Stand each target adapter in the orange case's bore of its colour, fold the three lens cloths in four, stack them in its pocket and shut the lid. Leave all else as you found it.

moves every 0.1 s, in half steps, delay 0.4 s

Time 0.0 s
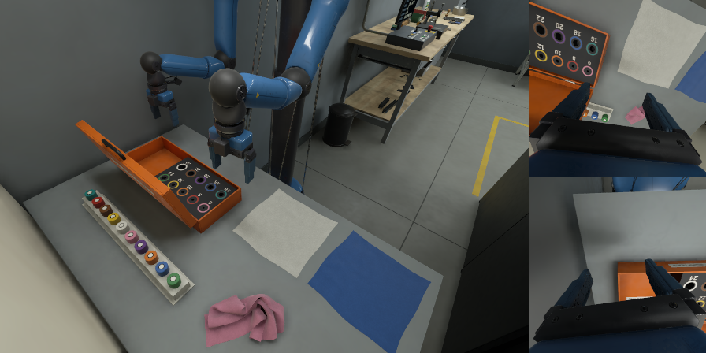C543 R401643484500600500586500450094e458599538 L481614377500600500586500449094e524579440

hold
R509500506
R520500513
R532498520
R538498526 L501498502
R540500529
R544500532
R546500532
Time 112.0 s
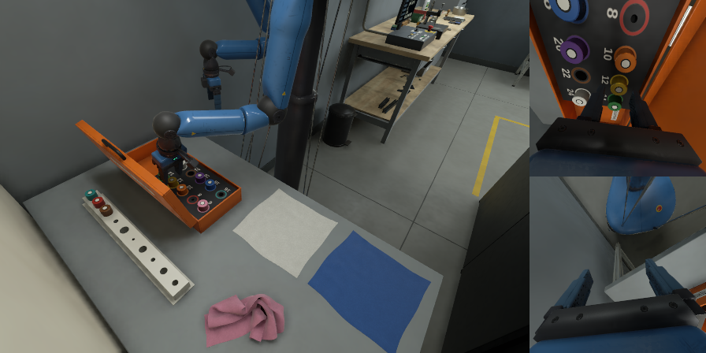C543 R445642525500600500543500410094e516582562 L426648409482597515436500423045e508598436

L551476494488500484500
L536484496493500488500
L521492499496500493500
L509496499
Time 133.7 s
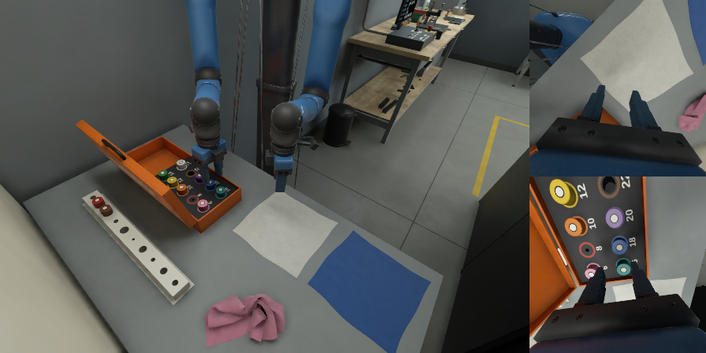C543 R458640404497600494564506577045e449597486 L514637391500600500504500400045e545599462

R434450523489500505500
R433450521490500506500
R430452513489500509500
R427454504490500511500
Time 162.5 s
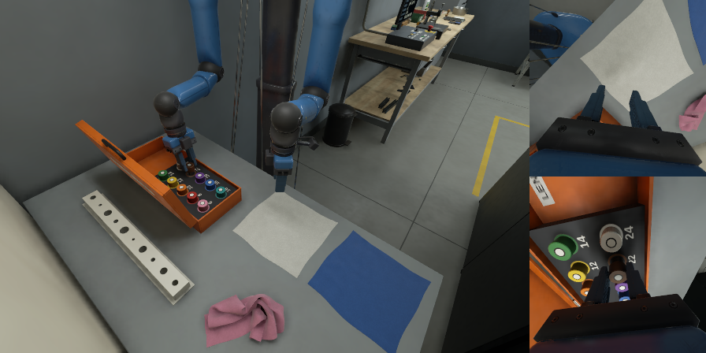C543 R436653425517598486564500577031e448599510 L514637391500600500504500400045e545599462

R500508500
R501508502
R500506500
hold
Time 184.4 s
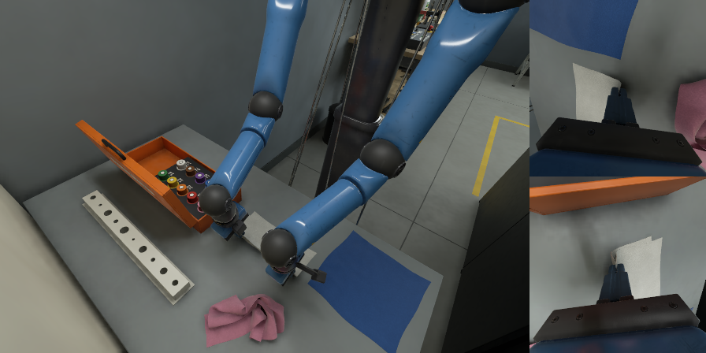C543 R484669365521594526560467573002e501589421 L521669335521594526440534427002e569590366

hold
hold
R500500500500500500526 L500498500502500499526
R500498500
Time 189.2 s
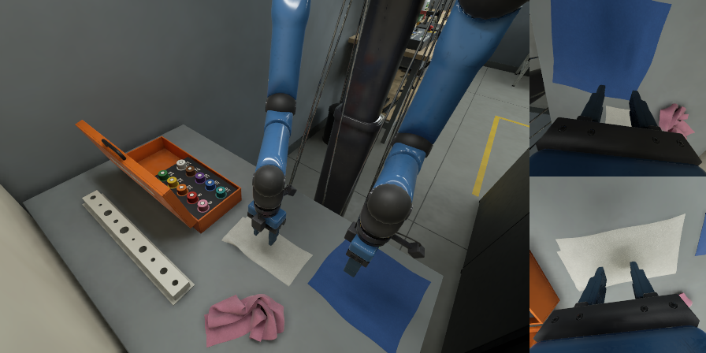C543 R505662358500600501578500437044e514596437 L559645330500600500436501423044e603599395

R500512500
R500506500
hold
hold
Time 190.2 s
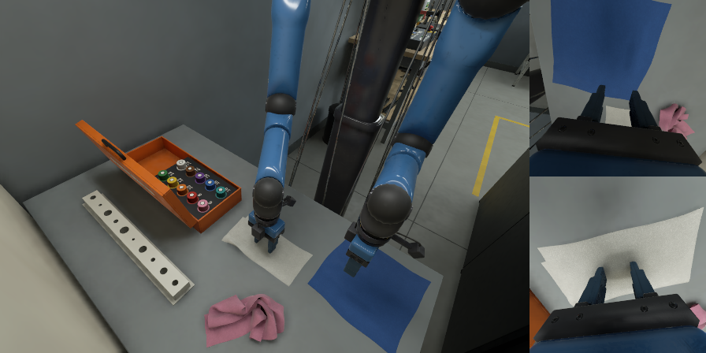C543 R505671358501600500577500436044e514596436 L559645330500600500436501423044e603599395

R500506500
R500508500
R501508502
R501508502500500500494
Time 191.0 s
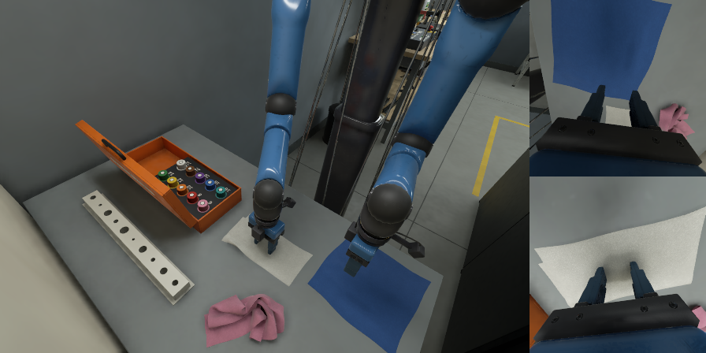C543 R505672358500600500577500436044e514596435 L559645330500600500436500423044e603599395

hold
hold
hold
R499506503500500500493
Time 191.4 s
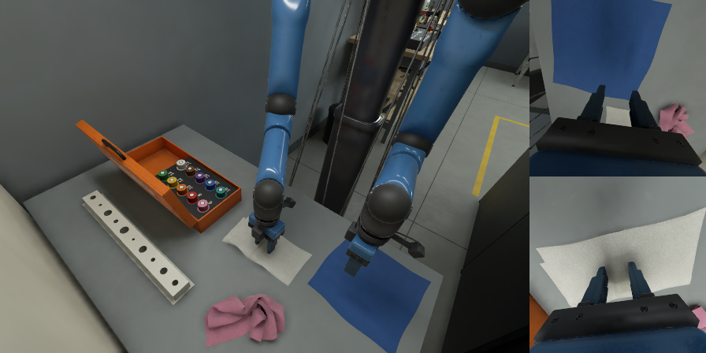C543 R505672358500600500577500436032e514596435 L559645330500600500436500423044e603599395

hold
hold
hold
R501506502500500500494
hold
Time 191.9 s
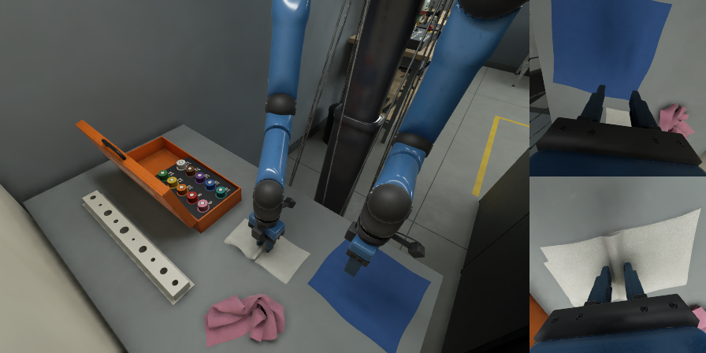C543 R505672358500600500577500436025e514596435 L559645330500600500436500423044e603599395

hold
hold
R501506502502500499493
hold
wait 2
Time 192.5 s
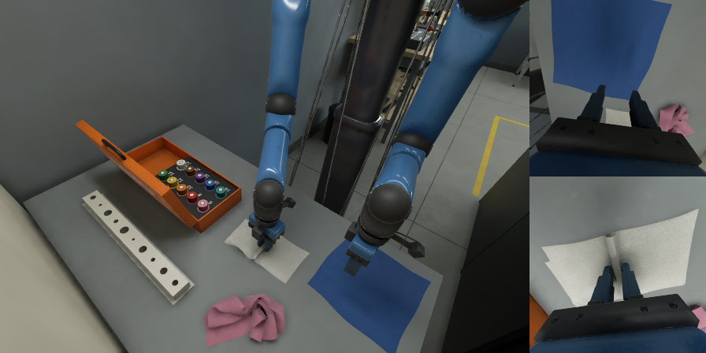C543 R505672358500600500577500436019e514596435 L559645330500600500436500423044e603599395

R499506503500500500495
hold
hold
hold
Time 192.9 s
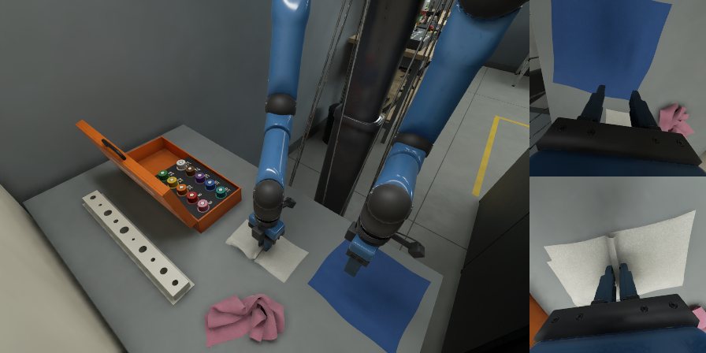C543 R505672358500600500577500436012e514596435 L559645330500600500436500423044e603599395

R501506502500500500495
hold
hold
hold
hold
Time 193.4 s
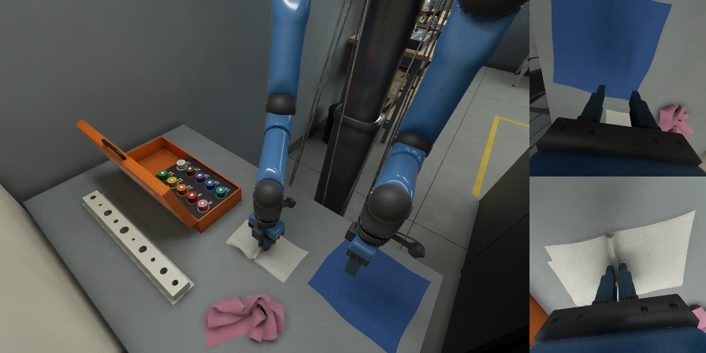C543 R505672358500600500577500436010e514596435 L559645330500600500436500423044e603599395

hold
R499502503
R499500503
R500494500
R500488500
R500482500
R501478502
R501472502
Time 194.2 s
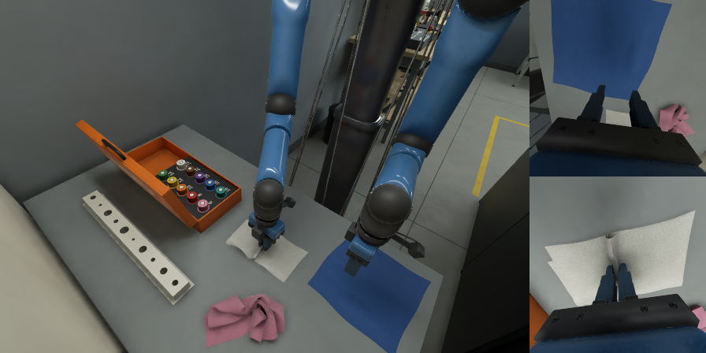C543 R505672358500600500577500436010e514596436 L559645330500600500436501423044e603599395

R500468500
R500464500
R500464500
R500462500
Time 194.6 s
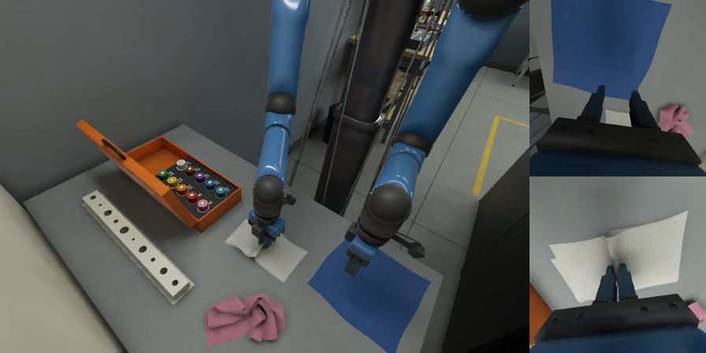C543 R505668359500600500577500436010e514596437 L559645330500600500436501423044e603599395

R500462500
R500462500
R500464500
R500464500
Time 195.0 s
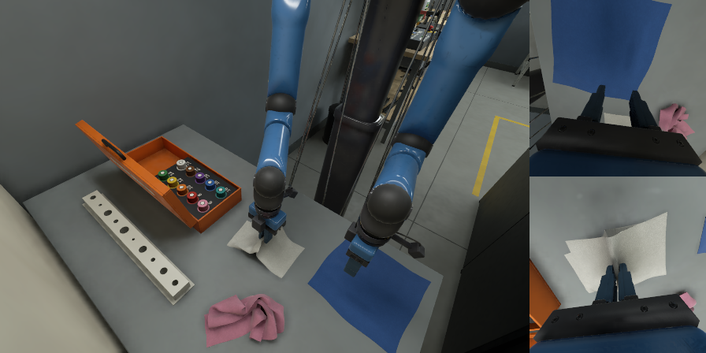C543 R505660359500600500577500436010e514596438 L559645330500600500436501423044e603599395

R500462500
R500462500
R500464500
R500466500
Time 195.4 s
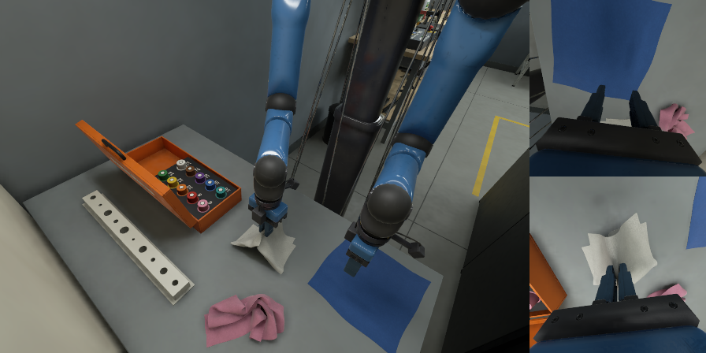C543 R505650359500600500577500436010e514596438 L559645330500600500436501423044e603599395

R500470500
R500480500502498499500
R500488500
hold
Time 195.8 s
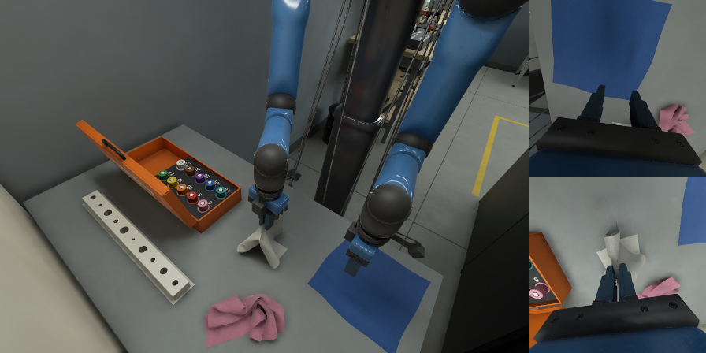C543 R505643359500600500577500436010e514596437 L559645330500600500436501423044e603599395

hold
hold
hold
hold
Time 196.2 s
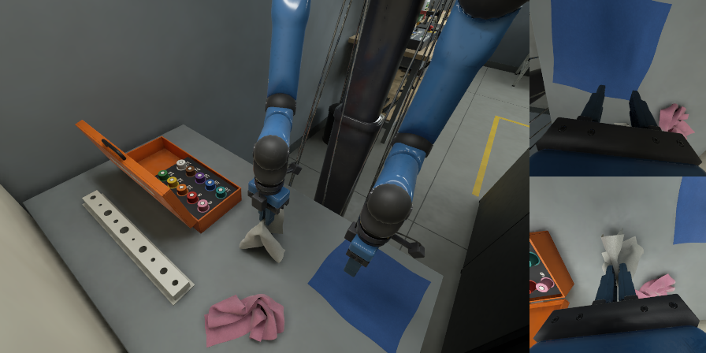C543 R505639358501600501578500437010e514596436 L559645330500600500436501423044e603599395

hold
hold
hold
hold
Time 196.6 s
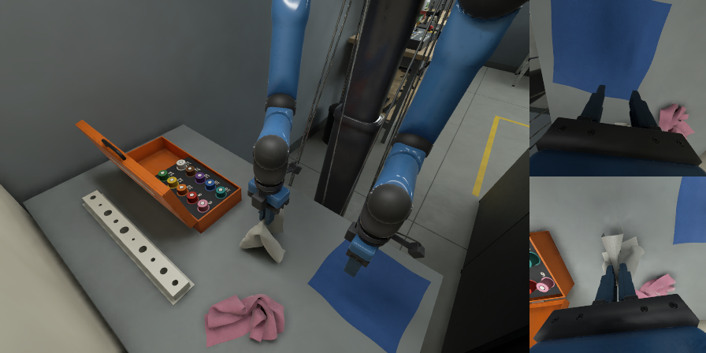C543 R505639359501600501578500437010e514596436 L559645330500600500436501423044e603599395

hold
hold
hold
R496500498
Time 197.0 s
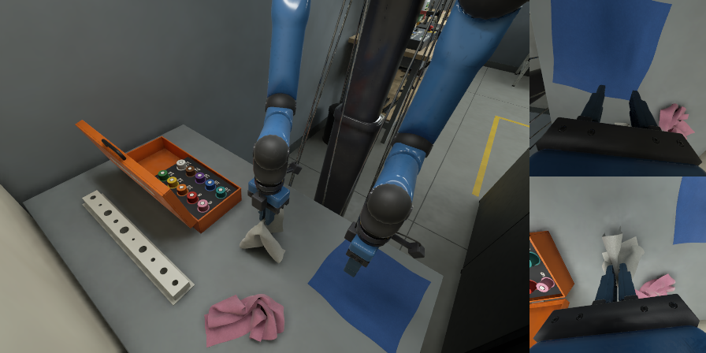C543 R505639358501600501578500437010e514596436 L559645330500600500436501423044e603599395

R492500495
R485500488
R478502481498502501500
R473502477
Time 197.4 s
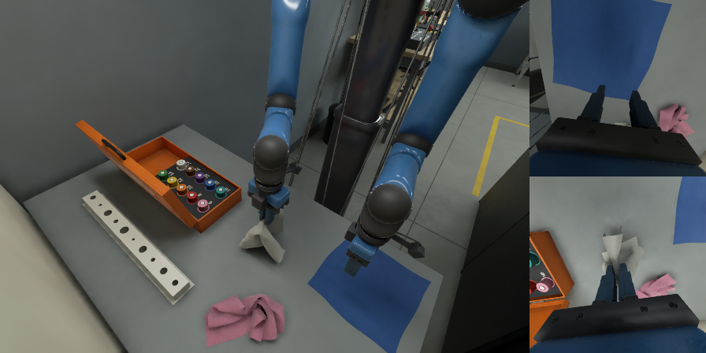C543 R504639358501600501578500437010e514596436 L559645330500600500436501423044e603599395

R471502476
R469502473
R469504473
R471504473
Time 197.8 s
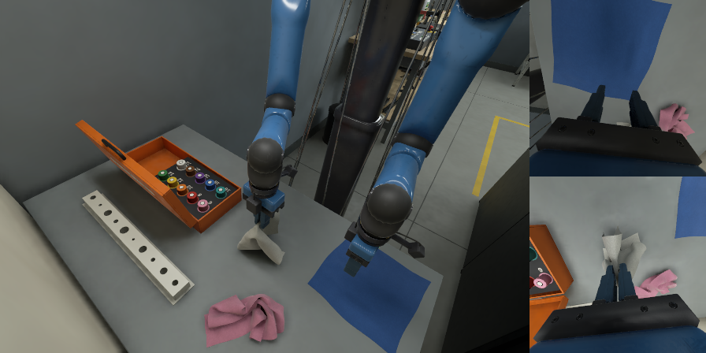C543 R500640355500600500577500436010e513595432 L559645330500600500436500423044e603599395

R472506475
R474512478
R478516483
R483524487
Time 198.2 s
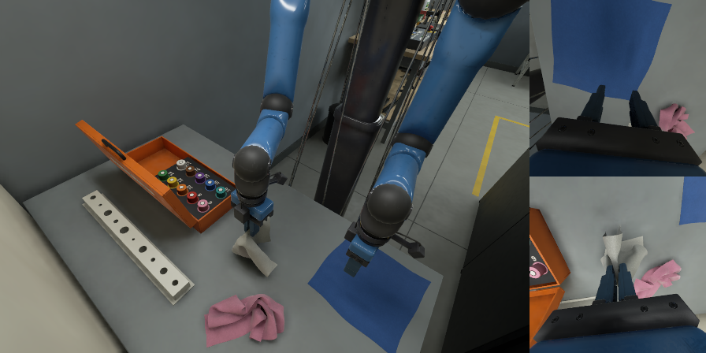C543 R493641349500600500577500436010e510592426 L559645330500600500436501423044e603599395

R486530490
R490534492
R491538494
R492540495
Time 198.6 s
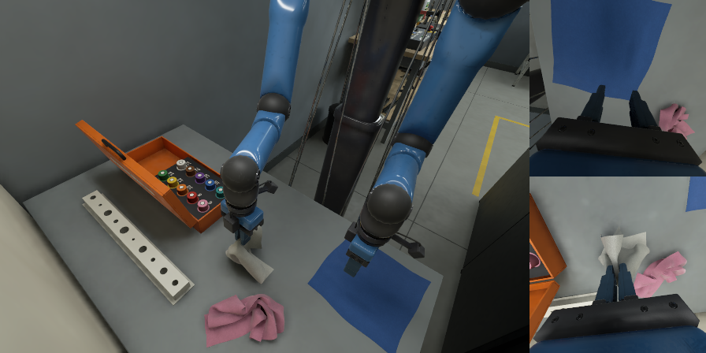C543 R488646344500600500577500436010e508590422 L559645330500600500436501423044e603599395

R492538495
R491538494
R491538494
R493534497
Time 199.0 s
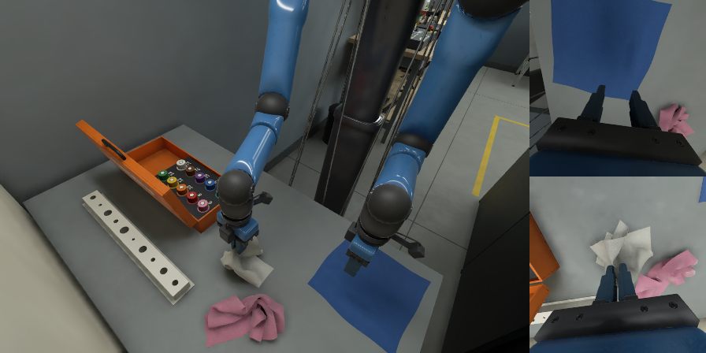C543 R486653343500600500577500436010e507589420 L559645330500600500436501423044e603599395

R493528497
R496520498
R497512499
hold
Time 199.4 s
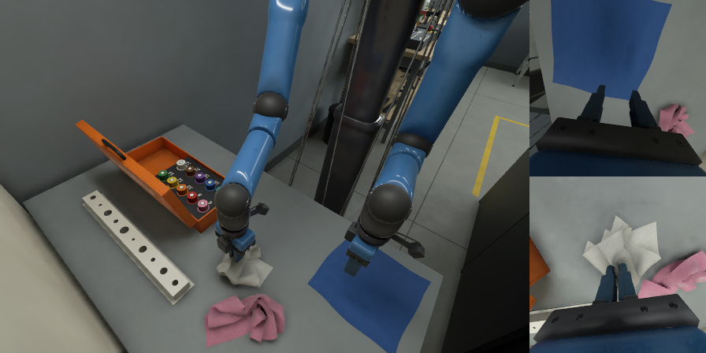C543 R484662342500600500577500436010e505588417 L559645330500600500436501423044e603599395

R500500500
hold
hold
R500498500500500500524 L498500501
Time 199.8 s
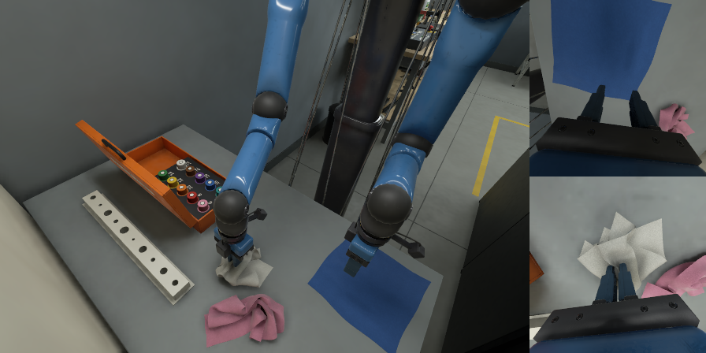C543 R484665341500600500577500436010e505587416 L559645330500600500436501423044e603599395

R500496500 L497500502
R500490500 L493500504
R500480500 L491500508
R500462500 L489502509
R501448502500498500500 L486502509
R502452506500492500500 L485500510
R501466509500484500500 L485500510501500502497
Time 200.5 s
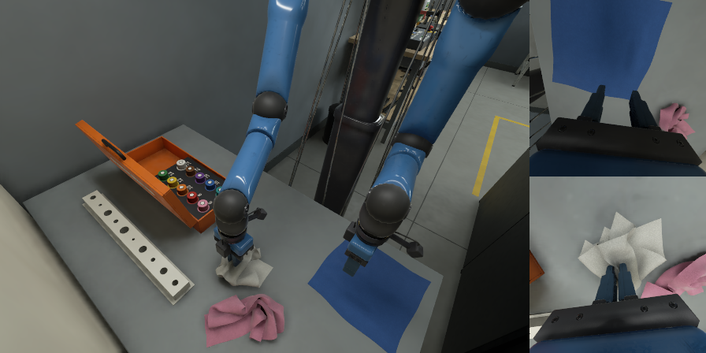C543 R484663341500600500577500436020e505587417 L558645330500600500436501423044e603599395

R502480511500476500500 L485502510
R503490512500472500500 L486502509
R504496514500470500500 L486502509
R502496515500470500500 L486502511
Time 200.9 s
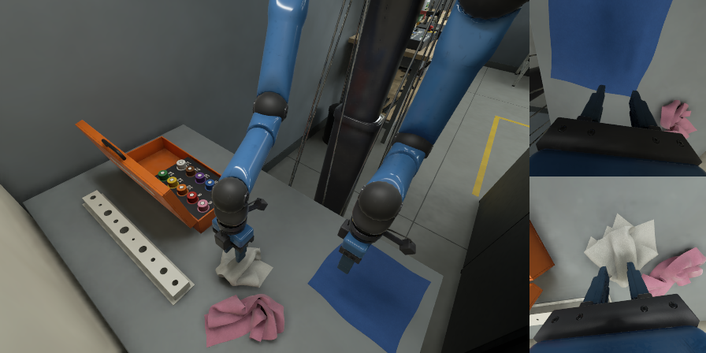C543 R484654342500600500580500440034e506589419 L555646332500600500436501423044e603599395

R502496515500470500500 L486500511
R502496515500472500500 L485500510
R502496515501472502500 L486502509
R504496514501470502500 L486502509498500501497
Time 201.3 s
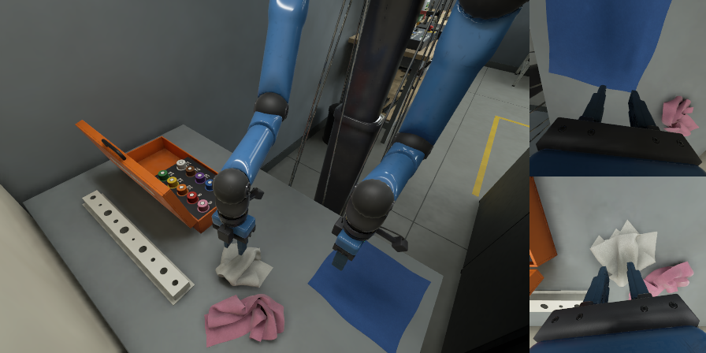C543 R484651345500600499592500461034e506590422 L552646335500600501436500423041e603599394

R504496514500470500500 L486502509
R502494515500470500500 L486502509
R502496515502470499500 L485502510
R504496514500472500500 L485500510
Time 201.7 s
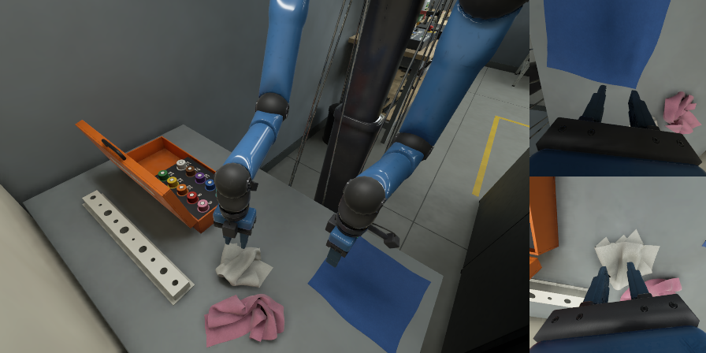C543 R485651348500600500598500480034e507592426 L549646337500600500436500423041e603599394

R503496512500472500500 L485500510
R502496515500470500500 L485502510
R502496515500470500500 L486502509
R502496515500470500500 L486500509
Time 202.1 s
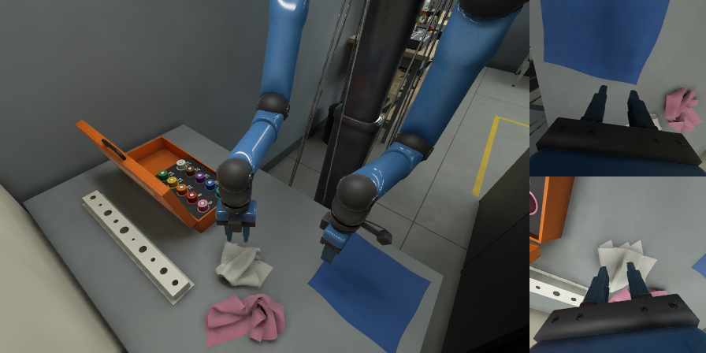C543 R486650351500600500600500503034e508593429 L546647339500600500436500423038e603599393

R502494515500470500500 L486502509
R504494514500472500500 L485502510500500500497
R504496514500472500500 L486502511
R502496515500470500500 L488502510
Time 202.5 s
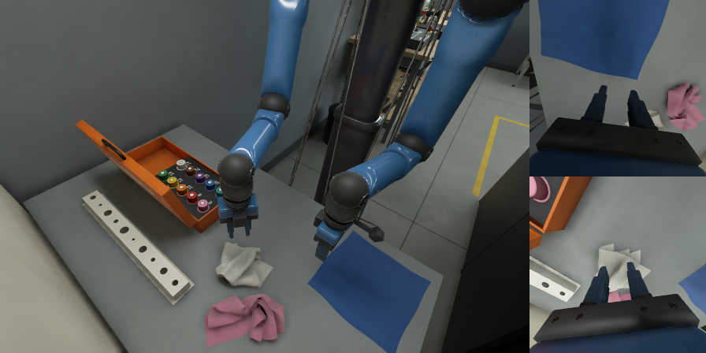C543 R486649354500600499597500525034e509594432 L542647341500600500436500423038e602599393

R502496515501470502500 L486502509
R502496515501472502500 L485500510
R504496514500472500500 L485500510
R503496512500470500500 L486502509
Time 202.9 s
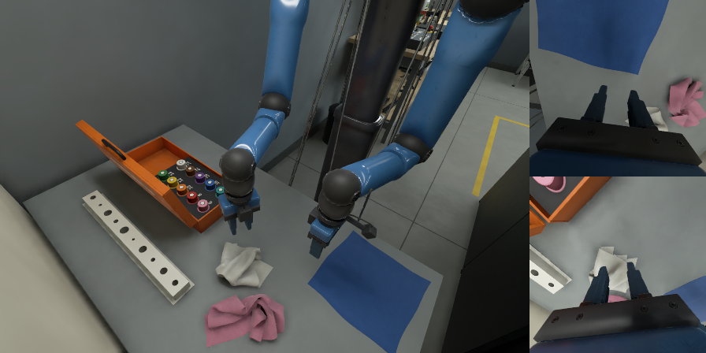C543 R487648358500600499588500547034e510595435 L539648343500600500436500423038e602599392

R501496513502474499500 L488502507
R502496511500478500500 L490500506
R502498506500484500500 L492500505
R500498504500490500500 L495500503
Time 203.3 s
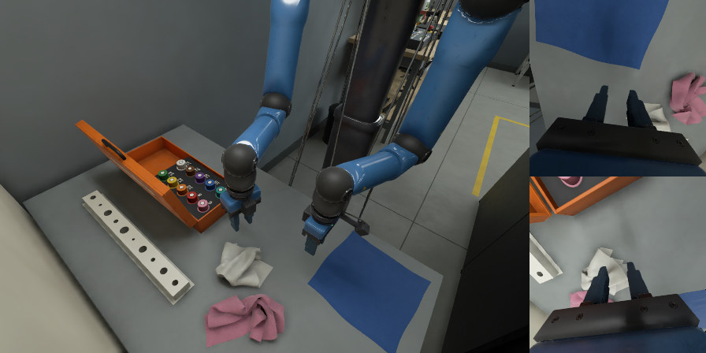C543 R488647361500600499576500565034e511596437 L536648345500600500436500423035e601599391

L498500501
R501500502
hold
hold
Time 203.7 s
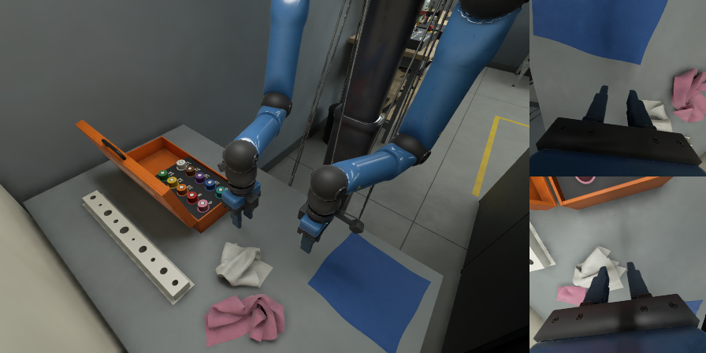C543 R488646363500600500565500576034e511596439 L534649346500600500436500423035e600599391

R499498503 L496502500
R500498507 L489504497500502500497
R501500513 L480508494
R500500519 L471514492
R502500525 L464516492
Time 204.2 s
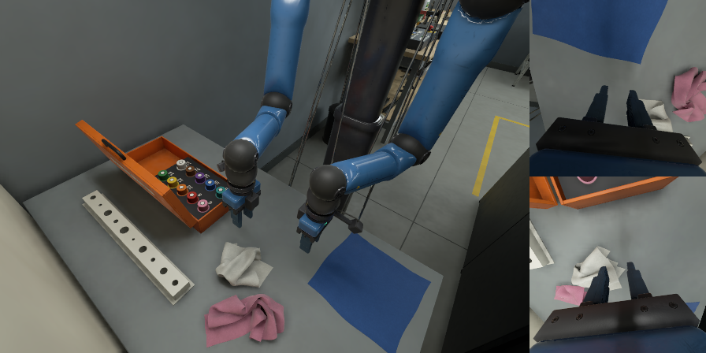C543 R488646363500600500564500577034e511596439 L534649346500600500436500423035e600599390

R501500528 L461518491
R502500529 L458520489
R501498528 L458520489
R501500528 L458518489
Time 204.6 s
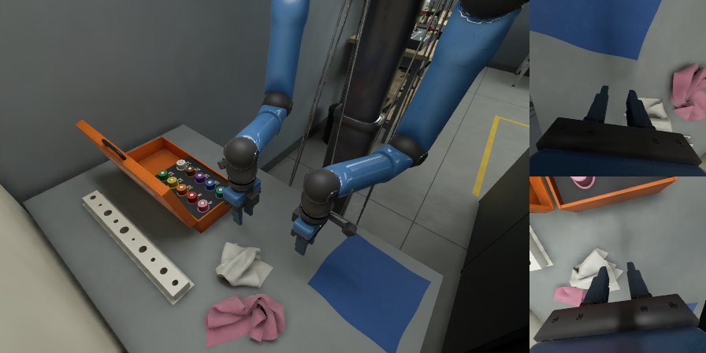C543 R488646366500600500564500577034e512597443 L529651345500600500436500423032e595599387

R501500528 L459518491
R502500529 L460520490
R501500528 L459520488
R502500525 L463516490
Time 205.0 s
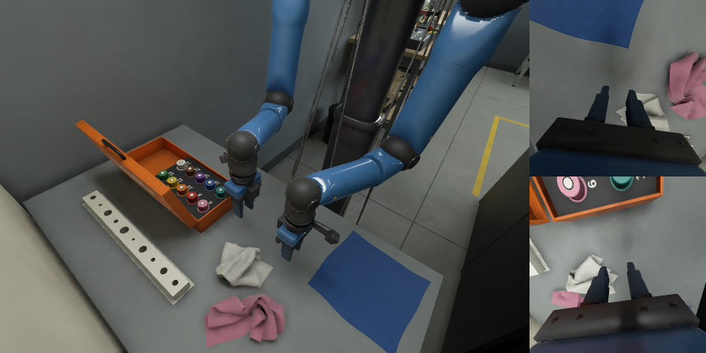C543 R488646373500600500564500577034e514598449 L519656342500600500436500423032e587597383

R501500521 L469514491
R502500515 L478510495
R501498509500498500500 L486506497
hold
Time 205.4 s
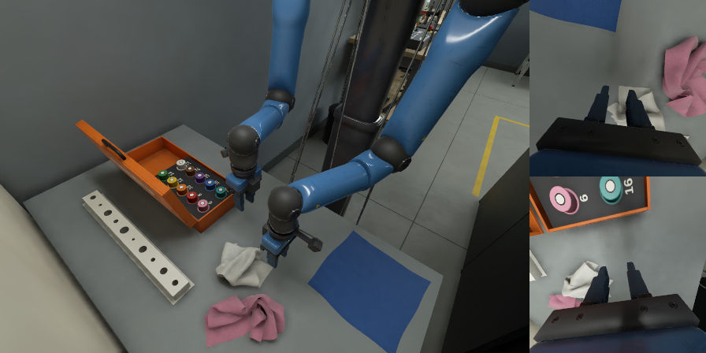C543 R488646379500600500564500577034e515599454 L510660340500600500436500423032e579595379

hold
hold
L500502500
L500506500
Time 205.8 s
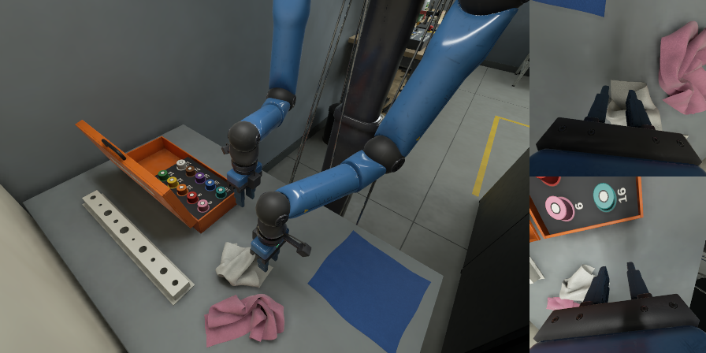C543 R489646382500600500564500577034e516599456 L506662339500600500436500423032e575594377

L498512501
R500500500 L498518501502498499500
L497522499
L499524498
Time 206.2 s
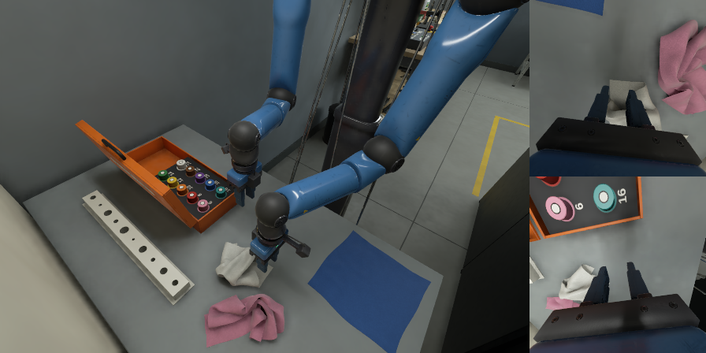C543 R489646382500600500564500577034e516599456 L506663339500600500436500423032e575594377

L499522498
L497518499
L498512501
L500508500
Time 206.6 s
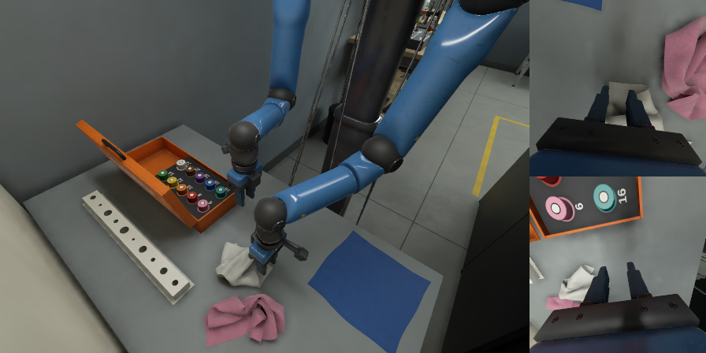C543 R489646382500600500564500577034e516599456 L505668339500600501436501423032e574594376

hold
L500500500
hold
hold
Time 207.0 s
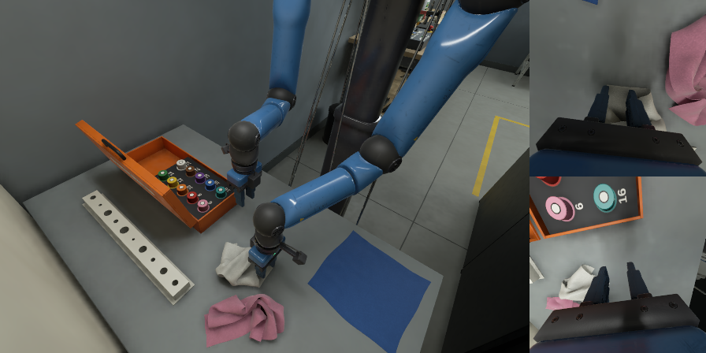C543 R489646382500600500564500577034e516599456 L505671339500600501436501423032e573593376

hold
L500504500
L500506500
L500506500
L500506500500500500497
L501506502
L503506501500500500493
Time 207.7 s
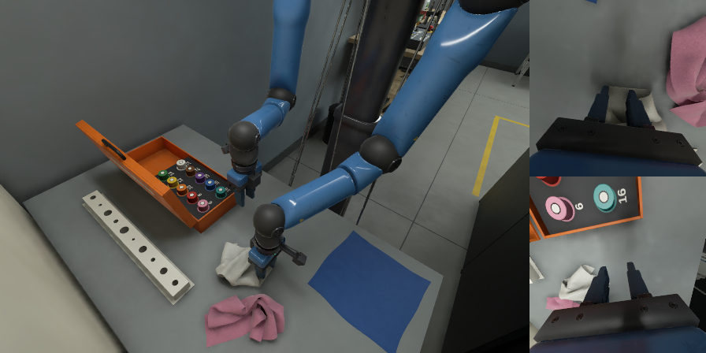C543 R489646382500600500564500577034e516599456 L505672339500600501436500423032e573593376

hold
L501506502500500500492
hold
hold
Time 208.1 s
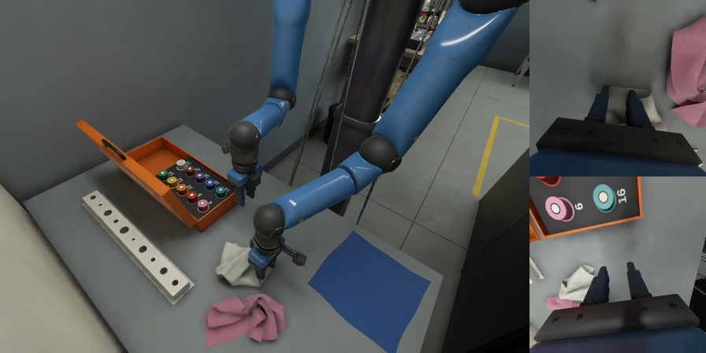C543 R489646382500600500564500577034e516599456 L505672339500600500436500423032e573593376

L503506501
L503506501502500499496
hold
hold
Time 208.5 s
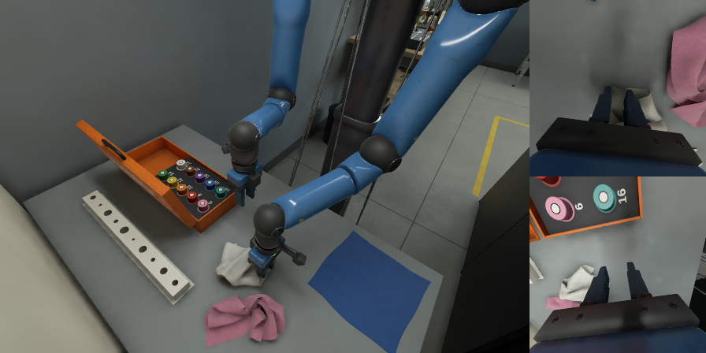C543 R489646382500600500564500577034e516599456 L505672339499600500436500423025e573593376

hold
L503506501499500498494
hold
hold
hold
